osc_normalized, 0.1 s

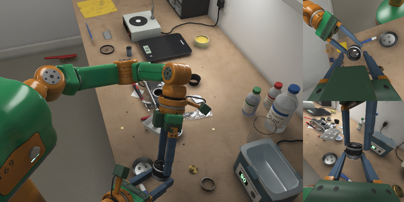R 397 162 138, 23 85 -47, 97 -17 18, 47. L 396 185 172, 15 -57 -81, -52 65 -55, 63. Camera 526 -137 783, -31 60 -74, 89 45 0

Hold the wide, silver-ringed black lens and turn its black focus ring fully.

[0.000, 0.000, 0.000, 0.000, 0.000, 0.000, 0.06, -0.003, -0.015, -0.011, 0.002, 0.026, 0.022, -0.58]
